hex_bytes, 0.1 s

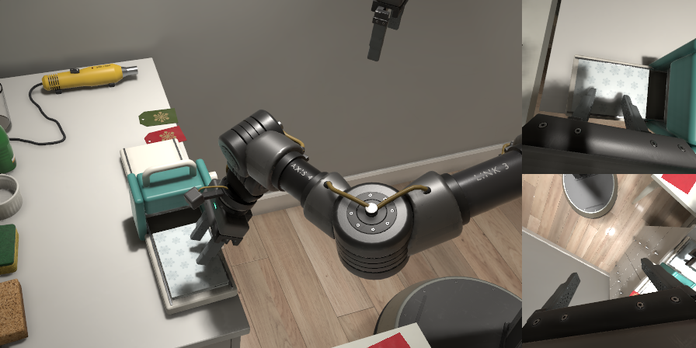R 258 567 923, 0 100 0, -44 0 -90, 110. L -60 853 653, -44 89 -12, -27 0 96, 46. Camera 924, 4 71 70, 100 -6 0

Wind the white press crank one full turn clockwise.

8008008008008008000007CD7FE84080580F7F6941
